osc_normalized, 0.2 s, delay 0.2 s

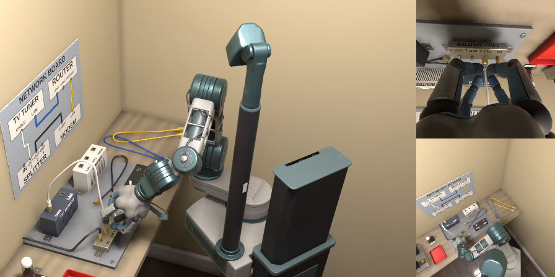R 170 437 100, 42 41 -81, -8 91 42, 21, tips 0 -20 156, 18 0 156, 0 20 156, -22 0 158. Base. Camera -909 912 1312, 64 -47 -61, -55 -83 7

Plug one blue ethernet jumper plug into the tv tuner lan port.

[-0.003, -0.002, 0.003, 0.000, 0.000, 0.000, 0.69, 0.000, -0.008, 0.000, 0.000, 0.000, 0.000, 0.000, 0.000, 0.000, 0.000, 0.000, 0.000, 0.000, 0.000, 0.000]
